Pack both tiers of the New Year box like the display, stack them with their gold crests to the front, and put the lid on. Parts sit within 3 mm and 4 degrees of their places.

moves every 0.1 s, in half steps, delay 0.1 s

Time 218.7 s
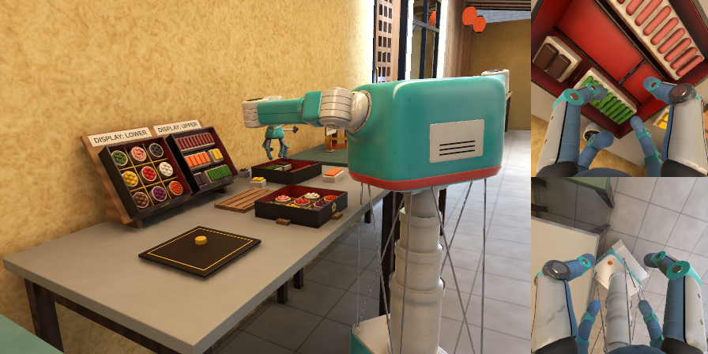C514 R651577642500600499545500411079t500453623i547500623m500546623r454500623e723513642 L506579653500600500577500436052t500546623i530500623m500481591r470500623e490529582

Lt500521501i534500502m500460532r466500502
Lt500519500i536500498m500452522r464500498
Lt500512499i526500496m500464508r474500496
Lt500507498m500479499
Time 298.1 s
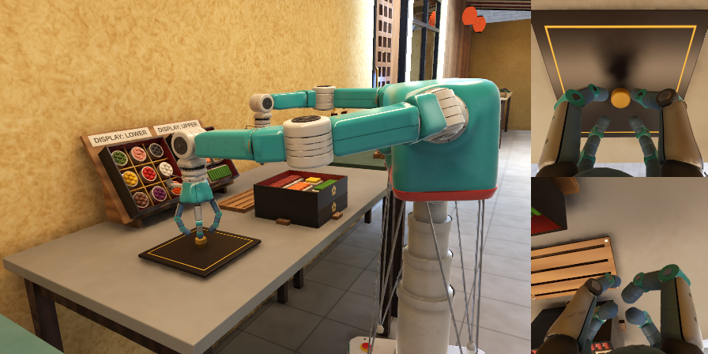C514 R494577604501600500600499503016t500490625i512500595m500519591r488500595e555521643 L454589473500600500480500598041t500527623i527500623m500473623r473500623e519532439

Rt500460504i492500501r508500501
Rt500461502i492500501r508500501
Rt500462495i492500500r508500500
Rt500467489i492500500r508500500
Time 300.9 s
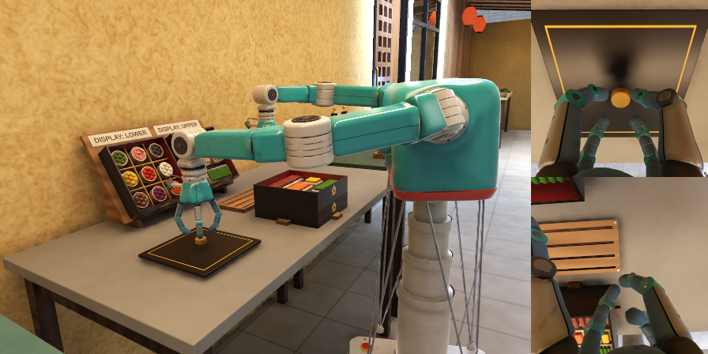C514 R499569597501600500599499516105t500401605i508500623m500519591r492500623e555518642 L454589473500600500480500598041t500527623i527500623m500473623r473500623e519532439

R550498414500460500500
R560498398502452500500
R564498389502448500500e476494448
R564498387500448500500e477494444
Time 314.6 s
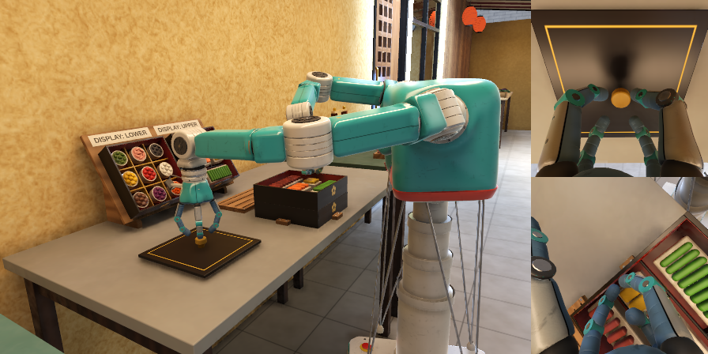C514 R536576561524590535450543425105t500401606i508500623m500519591r492500623e545509608 L454589473500600500480500598041t500527623i527500623m500473623r473500623e519532439

R505490505460498526500
R505490505460498524500e523492578
R504492503470500518500
R502494502481500512500
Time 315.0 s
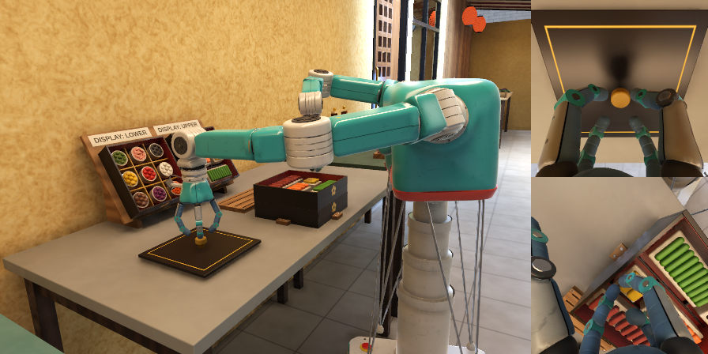C514 R537575561505600508445510417105t500401606i508500623m500519591r492500623e549507626 L454589473500600500480500598041t500527623i527500623m500473623r473500623e519532439

hold
hold
R502498498500500500500
hold
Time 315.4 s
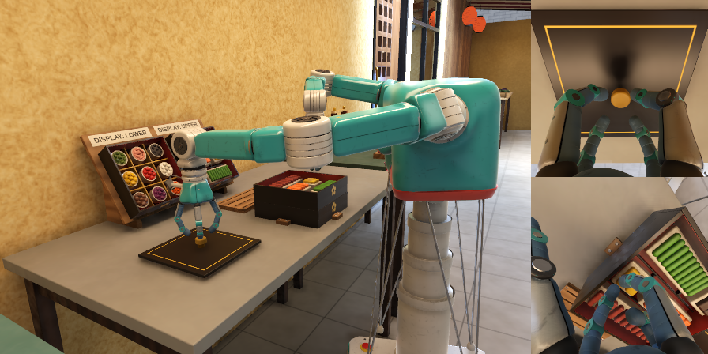C514 R537574561500600499445499417105t500401606i508500623m500519591r492500623e551507631 L454589473500600500480500598041t500527623i527500623m500473623r473500623e519532440

R502496500
R497486504
R493478507
R483484511
R474492517
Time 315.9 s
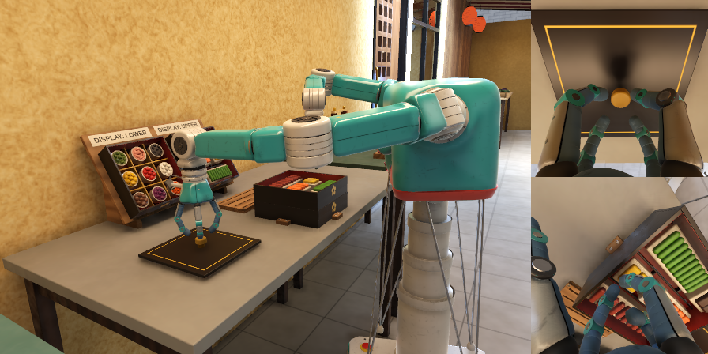C514 R536572562500600499445499417105t500401606i508500623m500519591r492500623e552506631 L454589473500600500480500598041t500527623i527500623m500473623r473500623e519532440

R459496528
R450496537
R454500533
R467504522502500498500
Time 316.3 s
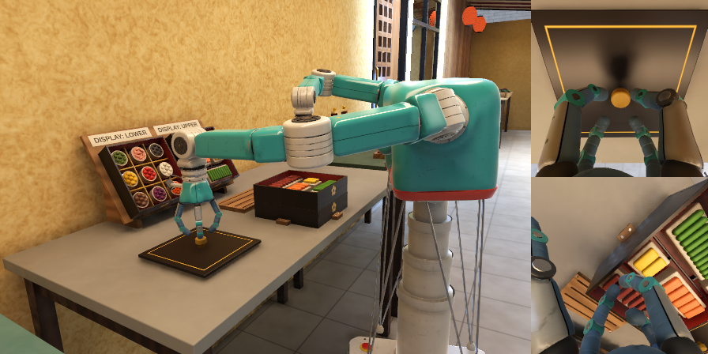C514 R527571568500600499445499417105t500401606i508500623m500519591r492500623e553507634 L454589473500600500480500598041t500527623i527500623m500473623r473500623e519532440

R484508509517500489500
R496510497533500478500
R498512491544500472500
R498512491549500469500
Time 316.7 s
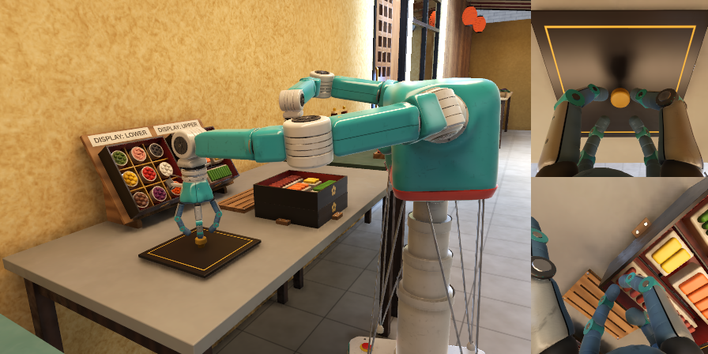C514 R522574571509599512445515417105t500401606i508500623m500519591r492500623e550508628 L454589473500600500480500598041t500527623i527500623m500473623r473500623e519532439

R501508494540500476500e481508406
R501502496526500485500e493498437
R502498498512500492500
hold
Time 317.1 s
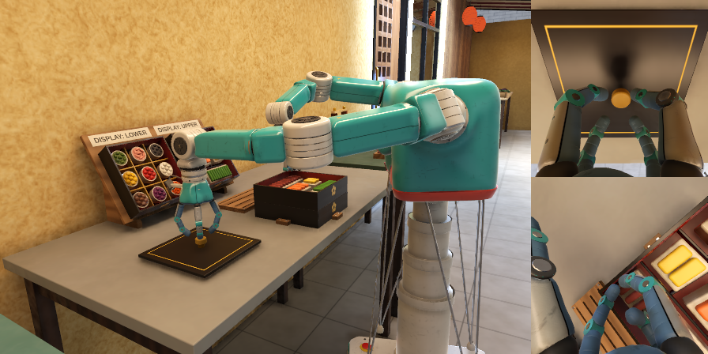C514 R522576570527588539452548427105t500401606i508500623m500519591r492500623e545509608 L454589473500600500480500598041t500527623i527500623m500473623r473500623e519532439

hold
hold
hold
R500506502
R499514504
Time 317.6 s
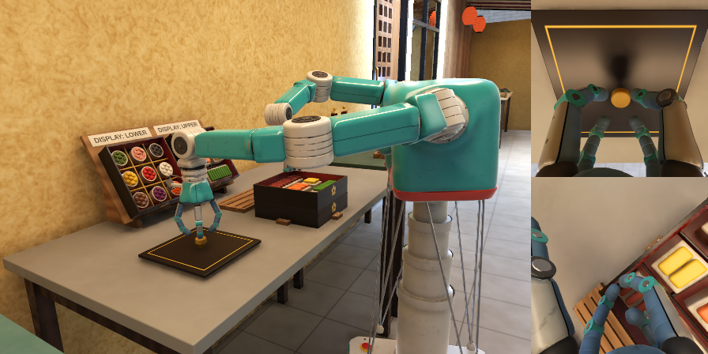C514 R522576570528587541452549427105t500401606i508500623m500519591r492500623e545509607 L454589473500600500480500598041t500527623i527500623m500473623r473500623e519532439

R500518502
R500518500
R500514498
R501504496
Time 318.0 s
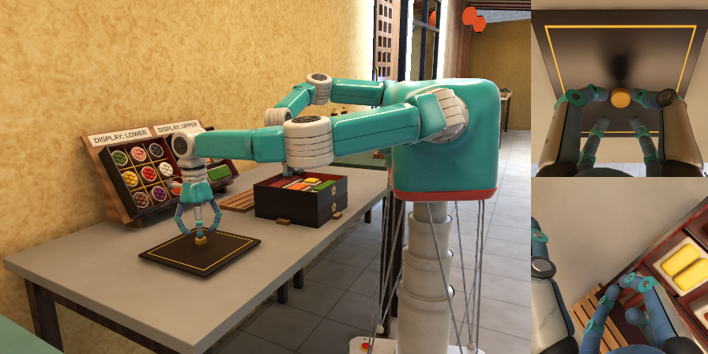C514 R522580571528587541452549427105t500401606i508500623m500519591r492500623e545512607 L454589473500600500480500598041t500527623i527500623m500473623r473500623e519532439

R501500496
R499498496i501500501
Rr499500501
Ri502500501
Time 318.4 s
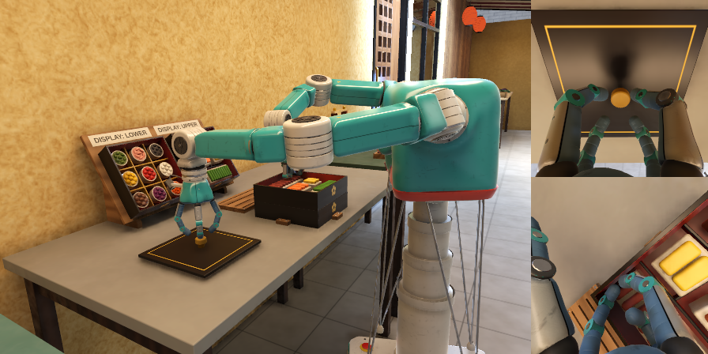C514 R522581570528587541452549427105t500401606i508500623m500519591r492500623e544513606 L454589473500600500480500598041t500527623i527500623m500473623r473500623e519532439

R502498500i502500502r499500502
hold
Ri503500501r498500502
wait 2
R502490500
R502480500
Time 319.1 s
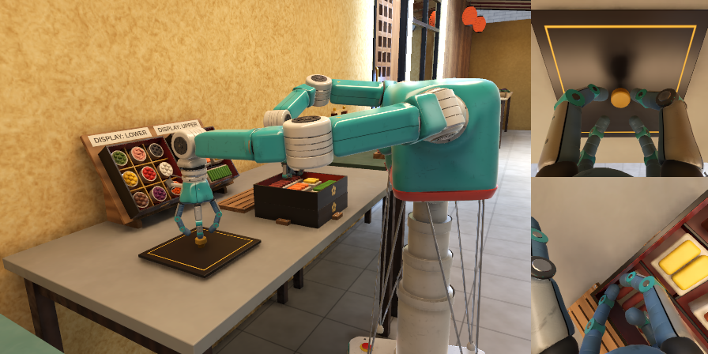C514 R521581570528587541452549427105t500401606i510500624m500519591r491500625e544513606 L454589473500600500480500598041t500527623i527500623m500473623r473500623e519532439

R502476500495500505500i498500499r501500498
R502476500485500511500e507474534
R504482503481500514500e509476545
Re506492530
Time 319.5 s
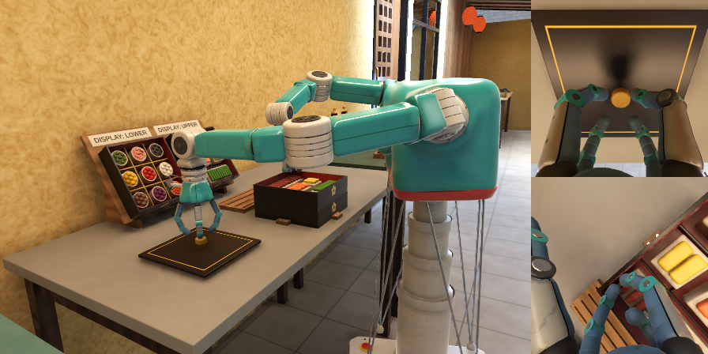C514 R521576570523591534450541424105t500401606i509500623m500519591r492500623e545509610 L454589473500600500480500598041t500527623i527500623m500473623r473500623e519532439

R502498500496500501500
R500498498
hold
hold
R502496502491500506500
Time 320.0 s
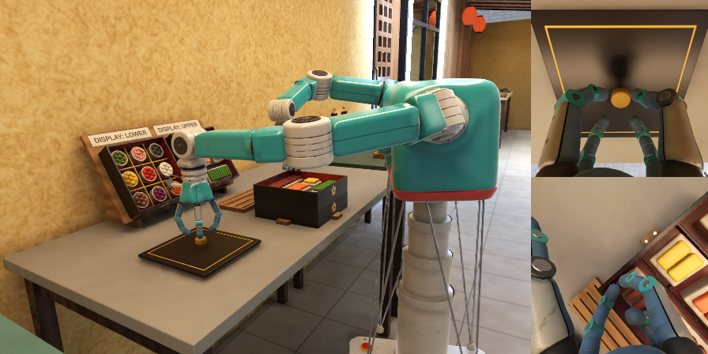C514 R521576570521593531449537422105t500401606i509500623m500519591r492500623e546508614 L454589473500600500480500598041t500527623i527500623m500473623r473500623e519532439

R503492505479500514500
R503490507469502522500
R503490505464502525500
R505492503469500520500
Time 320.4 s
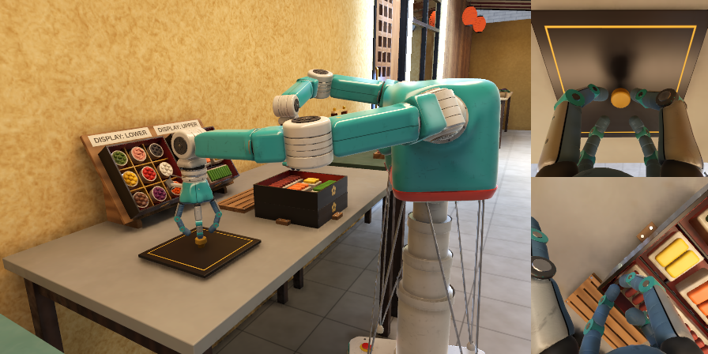C514 R521575571511598517445520419105t500401606i509500623m500519591r492500623e549507624 L454589473500600500480500598041t500527623i527500623m500473623r473500623e519532439

R504494503479500514500
R502496500488500508500
hold
hold
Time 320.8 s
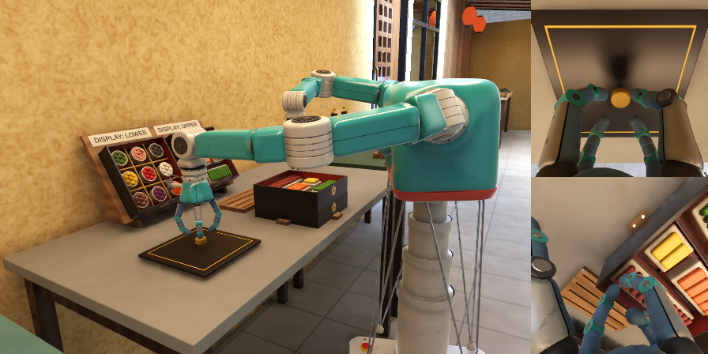C514 R522574571500600500444499417105t500401606i509500623m500519591r492500623e553508634 L454589473500600500480500598041t500527623i527500623m500473623r473500623e519532439

Lt500499500r500500501
Lt500492501i496500501m500502502r502500503
Lt500474500i495500505m500500506r503500506
Lt500459493i492500507m500508506r508500506
Lt500457485i494500506m500509504r508500505
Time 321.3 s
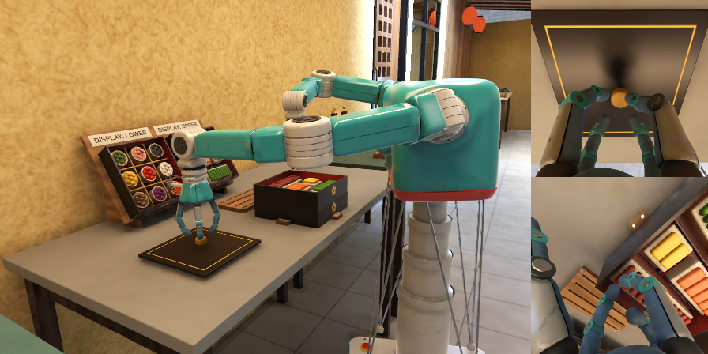C514 R522574571500600499444499417105t500401606i509500623m500519591r492500623e553508635 L454589473500600500480500598027t500512625i525500626m500472627r473500627e519532439

Lt500473487i493500503m500509502r507500502
hold
Lt500496497i496500499m500502500r504500499
Lt500499499i495500495m500512493r505500496
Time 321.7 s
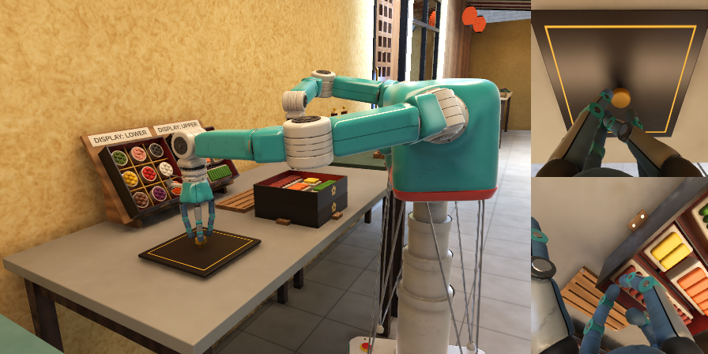C514 R522574571500600499444499417105t500401606i509500623m500519591r492500623e553508635 L454589473500600500480500598000t500482615i520500631m500476631r480500631e519532439

Lt500507504i494500484m500509483r506500485
Lt500514507i500500470m500507469r501500470
Lt500517508i506500468m500502467r495500466
Lt500514507m500502470
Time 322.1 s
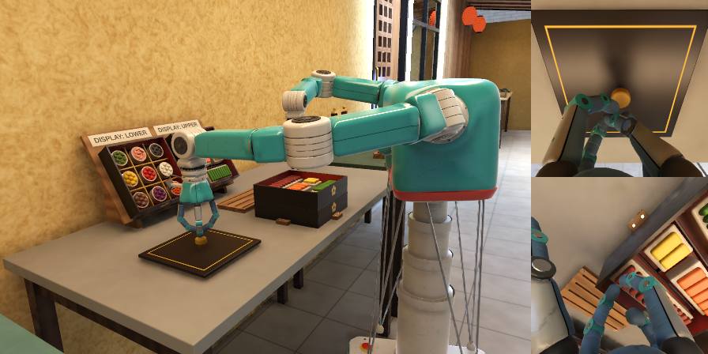C514 R522574571500600499444499417105t500401606i509500623m500519591r492500623e553508635 L454589473500600500480500598000t500486616i511500610m500478617r489500610e519532439

Lt500506503m500500482
Lt500504501i503500495r496500496
Li502500497r498500498
Lt500500497i492500502r508500502
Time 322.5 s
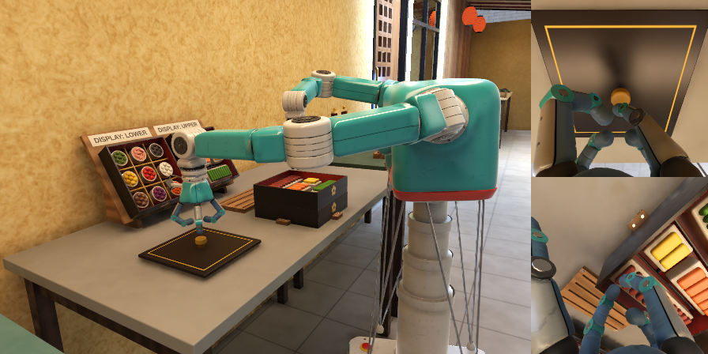C514 R522574571500600499444499417105t500401606i509500623m500519591r492500623e553508635 L454589473500600500480500598004t500499622i518500593m500481591r481500592e519532439

Lt500508501i492500502r507500502
Lt500515503r508500502
Lt500515503i492500502r508500502
Lt500519504i492500501r508500501
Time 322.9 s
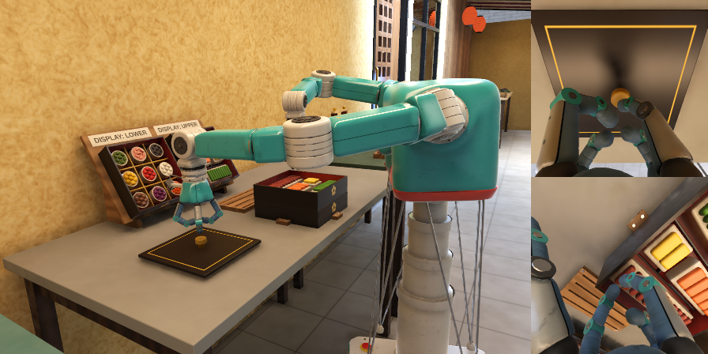C514 R522574571500600499444499417105t500401606i509500623m500519591r492500623e553508635 L454589473500600500480500598014t500509624i511500594m500481591r488500594e519532439

Lt500539506i492500501r508500501
Lt500539504i492500501r508500501
Lt500538499i492500500r508500500
Lt500535491i492500500r508500500
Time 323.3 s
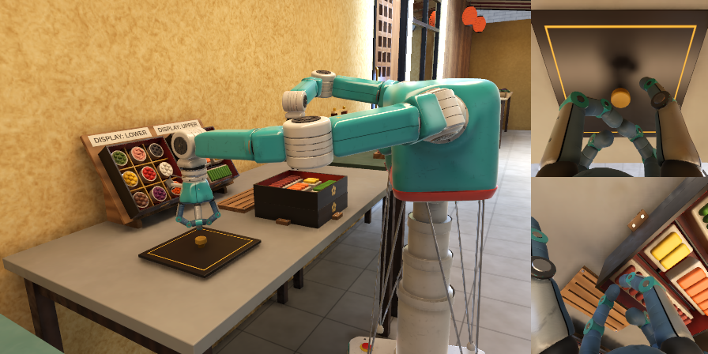C514 R522574571500600499444499417105t500401606i509500623m500519591r492500623e553508635 L454589473500600500480500598053t500548630i506500600m500481591r494500599e519532439

Lt500532488i492500500r508500500
Lt500528485i492500500r508500500
Lt500523484i492500500r508500500
Li492500500r508500500
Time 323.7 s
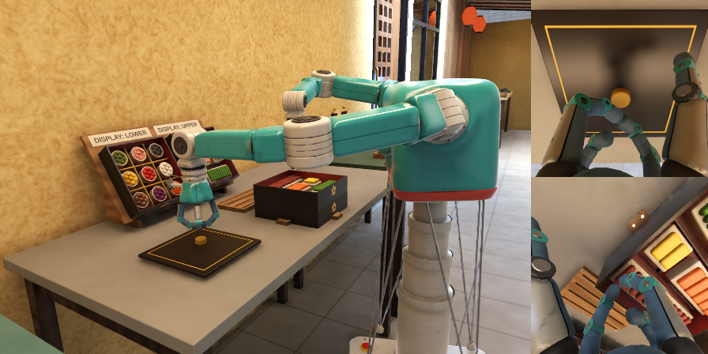C514 R522574571500600499444499417105t500401606i509500623m500519591r492500623e553508635 L454589473500600500480500598091t500586616i505500606m500481591r495500606e519532439

Lt500495503i492500500r508500500
Lt500503498i492500500r508500500
Lt500506495i493500501r507500500
Li495500501r506500501
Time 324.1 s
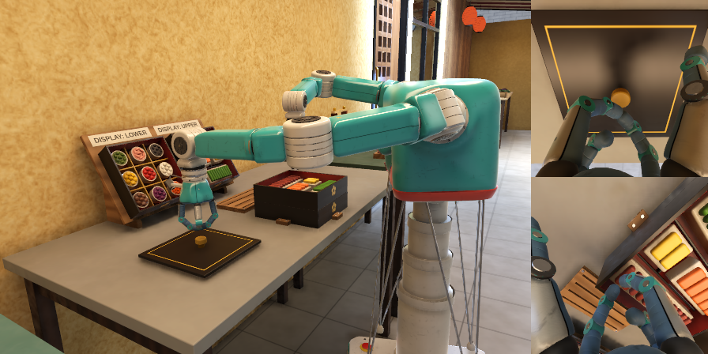C514 R522574571500600499444499417105t500401606i509500623m500519591r492500623e553508635 L454589473500600500480500598098t500593611i505500613m500481591r496500612e519532439

Lt500504496i496500502r504500502
Li498500502r503500502
Li499500503r501500503
Li500500503r500500503
Li501500503r499500503
Li502500503r497500504
hold
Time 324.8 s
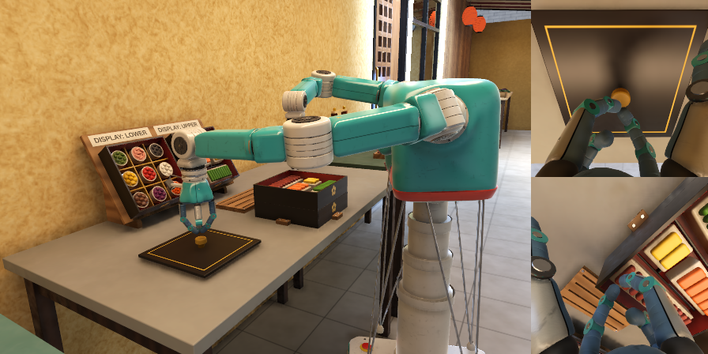C514 R522574571500600499444499417105t500401606i509500623m500519591r492500623e553508635 L454589473500600500480500598104t500599605i508500622m500481591r493500622e519532439

hold
R502484500 L502484500
R501472504 L502468500
R497468516 L506440501500496500500
R492470527 L511420504500490500500
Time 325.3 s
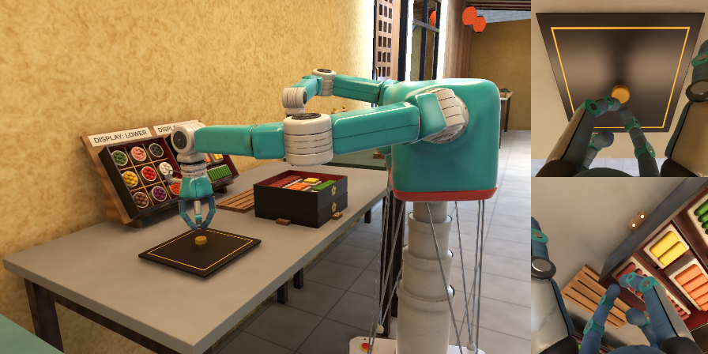C514 R521571571500600499444499417105t500401606i509500623m500519591r492500623e553506635 L454584473500600500480500598104t500599605i508500623m500481591r491500623e518531439

R489480534 L522412513500478500500
R488492540 L535418519500468500500
R484496550e518498530 L539444520500466500500
R480498557e520496531 L537474520500466500500
